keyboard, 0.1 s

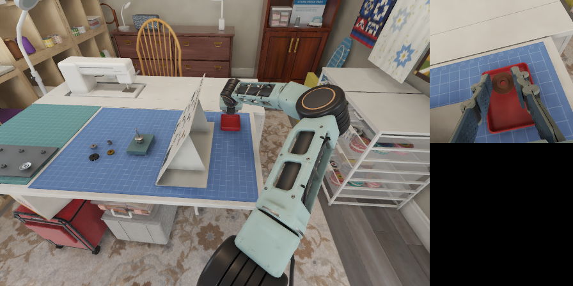R 76 530 848, 5 72 70, 100 -2 -5, 35. Base. Camera 616, 0 66 75, 100 0 0

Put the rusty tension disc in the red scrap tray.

> d1 f7 s3 x5
